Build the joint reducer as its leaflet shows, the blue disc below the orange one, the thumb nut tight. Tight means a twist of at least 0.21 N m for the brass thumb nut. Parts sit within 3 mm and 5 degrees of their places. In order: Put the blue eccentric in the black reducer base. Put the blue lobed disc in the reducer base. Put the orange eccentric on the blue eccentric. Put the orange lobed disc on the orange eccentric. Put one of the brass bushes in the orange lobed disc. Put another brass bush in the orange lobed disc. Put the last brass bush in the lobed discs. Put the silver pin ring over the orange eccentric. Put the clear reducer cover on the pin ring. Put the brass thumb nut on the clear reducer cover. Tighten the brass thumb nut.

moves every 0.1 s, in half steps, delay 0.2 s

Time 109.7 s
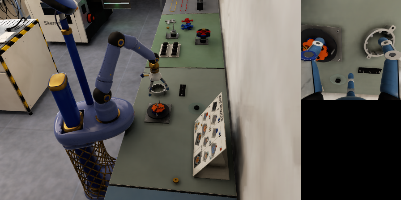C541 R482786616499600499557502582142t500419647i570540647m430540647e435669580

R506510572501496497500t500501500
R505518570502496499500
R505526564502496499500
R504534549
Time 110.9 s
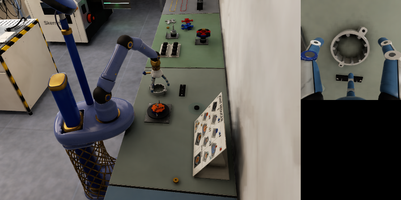C541 R484800641500600500553501585142t500420647i570540647m430540647e442683597

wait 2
R499512498t500505500i495497500m504497500
R501524497t500511500i491494500m509495500
R501532497t500511500i490494500m510494500
R500532500t500509499i491495499m509495499
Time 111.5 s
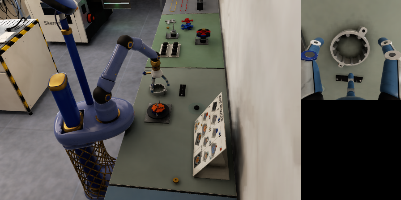C541 R484801641500600500553500585142t500421647i569540647m431540647e443683597

R500528500t500506500i491495500m509495500
R500522500t500505500i491495500m509495500
Rt500495500i496497500m504498500
Rt500500501i494496501m506497501
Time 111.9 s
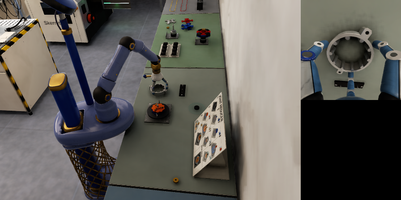C541 R484808640500600500553501585115t500433647i556532647m444532647e445687599

Rt500511502i482490501m517490501
Rt500522501i470483498m529483498
R499498498t500523501i468482497m532482497
R499484498
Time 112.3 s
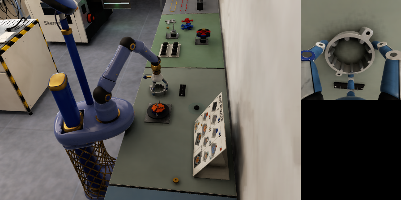C541 R484809641500600500553500585112t500433647i554531647m446531647e445687599

R499464498
R500436500
R500414500500504500500
R499398496500518500500
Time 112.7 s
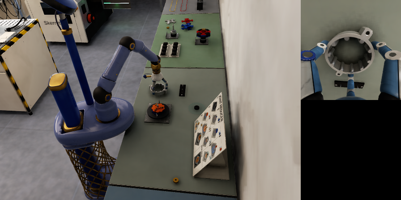C541 R484804640500600500553500585111t500433648i554530647m446530647e443683597

R500394487500532500500
R499406460500546500500
R498428431500556500500
R497456406498560501500
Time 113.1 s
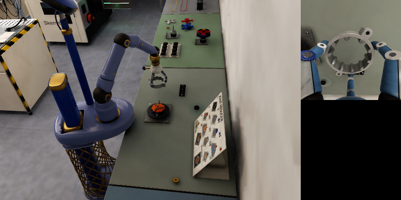C541 R484784638500600500566500575111t500433648i554530647m447531647e436673589

R498478395499560503500e468468456
R499492391499560503500
R498498389500560500500
R498498389498560501500
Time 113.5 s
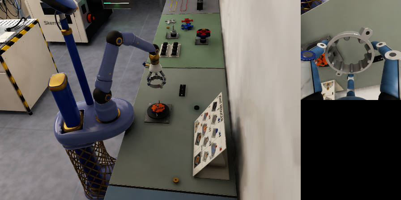C541 R483776619500600500592500540111t500433648i554530647m447531647e429666579

R496498389498558501500
R499500391498552501500
R499504397498540501500
R499512411498524501500
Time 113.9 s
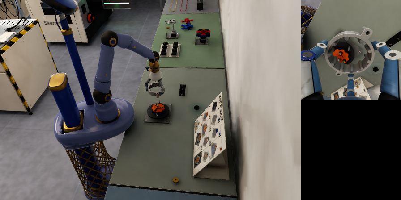C541 R483777596500600501600500498111t500433648i554530647m447531647e425661569

R498520433498510501500
R500524462
R499520485
R499512496
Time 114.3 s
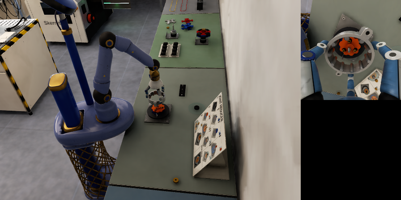C541 R482780579500600500599500483111t500433648i554530647m446531647e426661566

hold
hold
hold
hold
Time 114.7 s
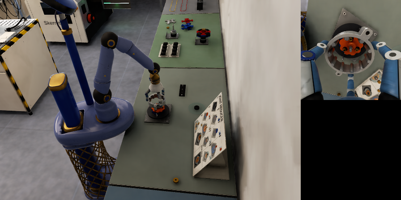C541 R482783578500600500599500483111t500433648i554530647m447531647e427661566

R502498499
R506504498497500499500
R503522497
R499538498
R500538500
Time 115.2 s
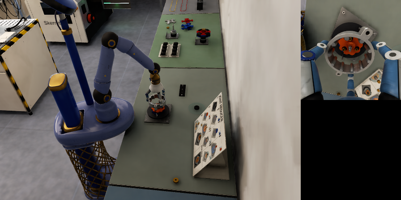C541 R483785578500600499599500483111t500433648i554530647m447531647e429662568

R500530500
R499522498
R500520500
R500526500
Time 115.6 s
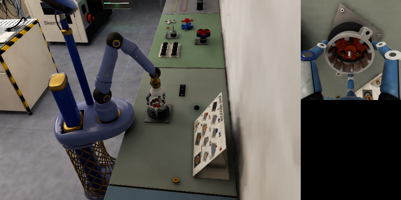C541 R483793577500600499599500483111t500433648i554530647m447531647e434665571

R500534500
R500532500
R500522500
R500510500m532484497
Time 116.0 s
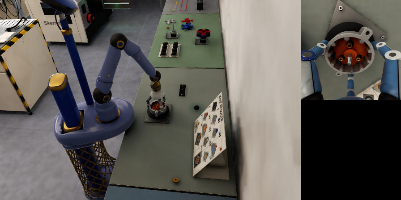C541 R483800577500600499599500483111t500433648i553530647m446530647e439668573

hold
hold
Rt500511501i484491500m516492500
Rt500499500i500500501m500499500
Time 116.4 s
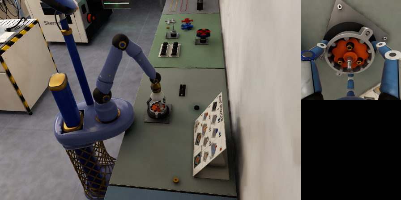C541 R483801577500600499599500483112t500432647i554531647m446531647e440669573

R500496500i501500500m499500500
R500492500t500499500i501501500m499501500
R500484500t500499500i501501500m499501500
R500478500t500498500i502501500m498501500
R500472500t500492499i508505500m492505500
R500470500t500494500i508505500m492505500
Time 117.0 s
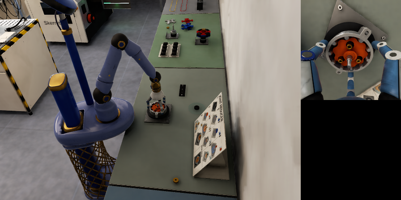C541 R483798578500600499599499483117t500430647i556532647m444532647e438667572

R498472501t500497500
R499480498t500501500
R499488498
R500496500
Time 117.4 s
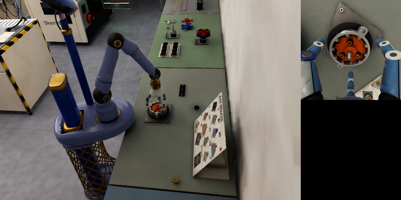C541 R483793578500600499599499483132t500425647i564537647m436537647e434665571

hold
hold
R506484500t500507500i496498500m504498500
R515468501t500512500i491495500m509495500
R543466502t500512500i491495500m510495500
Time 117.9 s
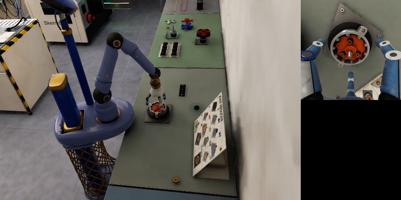C541 R483792578500600499599500483132t500426647i564537647m436537647e433665570

R572474505i491495500m509495500
R597490507500496500500t500504500i491495500m509495500
R609500509500490500500t500503500i491495500m509494500
R611506509500486500500t500505500i491495500m509494500e572548524
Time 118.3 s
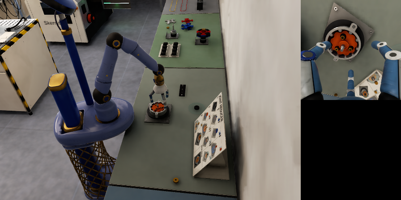C541 R494786578500600499599500483108t500439647i554531647m446531647e438667571

R613508508502486499500t500507500i491495500m510494500
R613508508501484497500t500508500i490494499m510495499
R613510508501484497500t500508500i496498500m504498500
R611514511501484497500t500508500i496497499m504498499
